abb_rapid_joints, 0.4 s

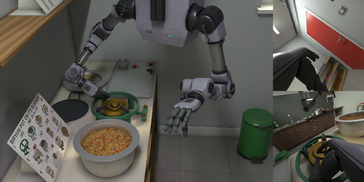R joints -30 50 91 97 -91 -62, 81 -405 128, -72 22 -66, 36 93 -8, 45, tips 15 6 124, 24 86 126, 5 45 63, -12 43 56, -28 40 51. L joints -10 15 132 0 -45 0, 497 322 400, 65 17 -74, -76 20 -62, 96, tips 15 12 123, 26 -105 124, 5 -106 125, -16 -106 122, -40 -102 103. Torso joints 587. Base. Camera 1328 752 1122, -70 -51 -51, -57 82 -4
T_ROB_R: MoveAbsJ [-29.9,50.0,90.8,97.3,-91.4,-62.1], vmax, fine, tool0;
T_ROB_R: g_MoveTo 44.8;
T_ROB_R: Set_thumb [15.2,5.6,124.1];
T_ROB_R: Set_index [24.0,85.7,125.7];
T_ROB_R: Set_middle [5.0,45.1,62.6];
T_ROB_R: Set_ring [-11.8,43.3,55.8];
T_ROB_R: Set_little [-27.7,40.0,50.7];
T_ROB_L: MoveAbsJ [-10.1,14.9,131.9,-0.2,-44.6,0.0], vmax, fine, tool0;
T_ROB_L: g_MoveTo 96.0;
T_ROB_L: Set_thumb [15.0,12.0,123.1];
T_ROB_L: Set_index [25.9,-105.4,124.4];
T_ROB_L: Set_middle [5.0,-106.2,125.3];
T_ROB_L: Set_ring [-16.1,-106.4,121.7];
T_ROB_L: Set_little [-39.7,-102.0,103.2];
Set_torso [587.2];
Set_base [0.0,0.0,0.0];

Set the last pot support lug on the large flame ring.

T_ROB_R: MoveAbsJ [-38.5,65.1,95.8,111.1,-63.8,-80.2], vmax, fine, tool0;
T_ROB_R: g_MoveTo 56.0;
T_ROB_R: Set_thumb [15.2,-1.8,124.1];
T_ROB_R: Set_index [25.3,93.8,125.7];
T_ROB_R: Set_middle [5.0,44.1,70.9];
T_ROB_R: Set_ring [-11.7,41.4,62.6];
T_ROB_R: Set_little [-27.5,38.1,57.2];
Set_base [0.0,-0.1,0.0];
